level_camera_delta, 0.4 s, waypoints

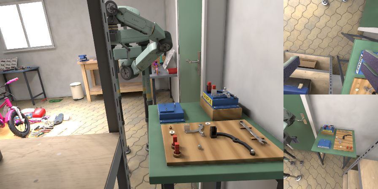R -143 92 894, 0 100 0, 100 0 10, 120. Base. Camera 1177, -3 31 95, 100 9 0

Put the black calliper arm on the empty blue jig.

R500500500500500500500 B614468500
